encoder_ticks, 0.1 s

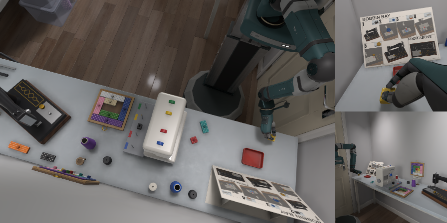R joints -30 80 116 -74 62, 452 273 83, 18 72 -67, 97 -25 0, 2, tips 15 35 124, 16 59 125, 6 44 67. Torso joints 838. Base. Camera 893 -213 1141, -32 -7 -94, -35 93 5
1702,2960,3364,1209,2752,2,15,35,124,16,59,125,6,44,67,838,0,0,2048

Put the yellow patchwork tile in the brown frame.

1709,2860,3441,1232,2751,0,16,44,122,17,52,123,6,44,66,838,0,0,2048
